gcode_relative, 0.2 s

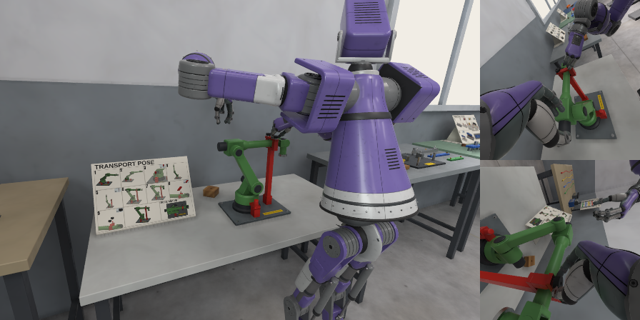R 439 7 387, 70 -9 -71, 13 99 0, 11, tips 12 28 124, 16 63 125, 6 45 62, -10 43 56. L 414 294 473, -1 3 -100, -43 90 3, 38, tips 15 -20 124, 24 -73 125, 6 -73 125, -10 -40 66. Base. Camera -557 675 614, 86 -42 -29, -42 -91 4

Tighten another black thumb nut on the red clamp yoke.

T1 G91 G1 X0.3 Y0.5 Z0.0 A0.0 B-0.4 C-8.0 S0.0
T1 M100 (thumb) 0.7 -1.2 1.1
T2 G91 G1 X0.0 Y0.0 Z0.0 A0.0 B0.0 C0.0 S37.8
